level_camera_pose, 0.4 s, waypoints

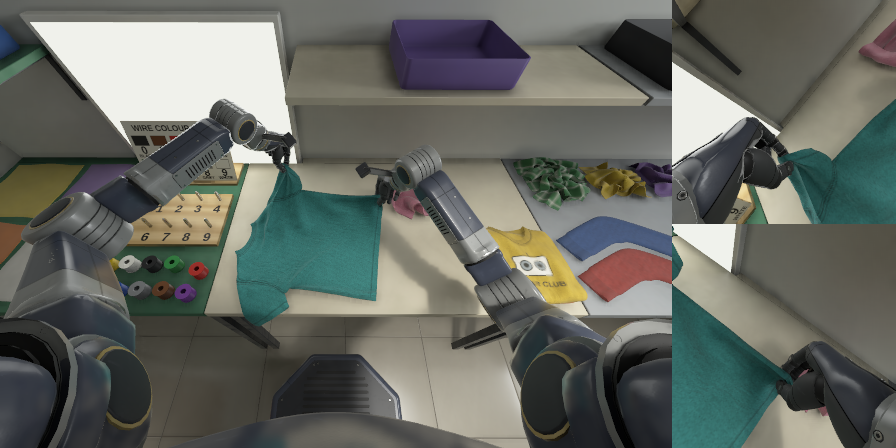R 129 546 459, -9 99 -10, 1 10 99, 0, tips 17 47 121, 21 59 126, 4 55 124, -13 53 122, -28 54 109. L -151 487 542, 0 100 0, -32 0 -95, 0, tips 15 -40 123, 16 -53 125, 6 -45 63, -10 -43 56, -22 -42 51. Base. Head 0 55. Camera 1401, 0 82 57, 100 0 0
R532636365491599490501510599000t500500500i500500500m500500500r500500500l500500500 L462622385500600500468500405000t500500500i500500500m500500500r500500500l500500500 B500500500 E500500

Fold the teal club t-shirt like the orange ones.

R532643371491599487501514599000t502516492i499483494m500497498 L462633393500600500468500405000t502488495i502512495
